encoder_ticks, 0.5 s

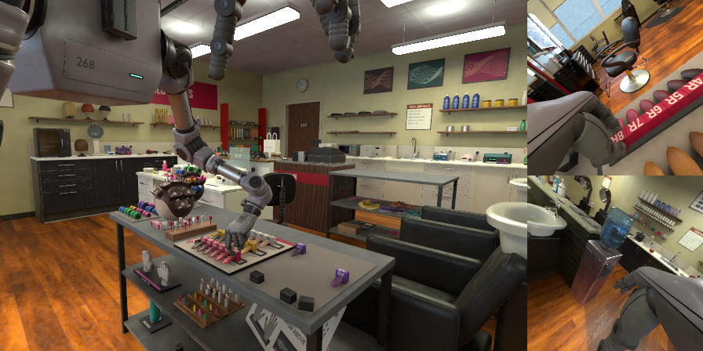R joints 39 21 114 -151 109 -166, 541 -209 504, 6 12 -99, 100 3 7, 96, tips 15 -12 123, 26 105 124, 5 106 125, -16 106 122, -40 102 103. L joints -25 35 97 70 -85 -113, 171 373 46, -2 -1 -100, 34 94 -2, 11, tips 15 -31 124, 21 -57 126, 5 -58 125, -12 -43 56, -28 -40 51. Torso joints 603. Base. Camera 639 -451 431, -40 91 -13, 91 41 1
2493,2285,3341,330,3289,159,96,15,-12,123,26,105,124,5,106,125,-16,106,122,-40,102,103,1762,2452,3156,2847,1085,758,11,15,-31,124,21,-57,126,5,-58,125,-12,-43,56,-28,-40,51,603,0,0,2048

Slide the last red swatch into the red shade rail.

2493,2285,3341,330,3289,159,96,15,-12,123,26,105,124,5,106,125,-16,106,122,-40,102,103,1722,2478,3167,2873,1117,746,0,17,-51,118,20,-46,122,5,-48,121,-12,-43,56,-27,-40,51,603,0,0,2048
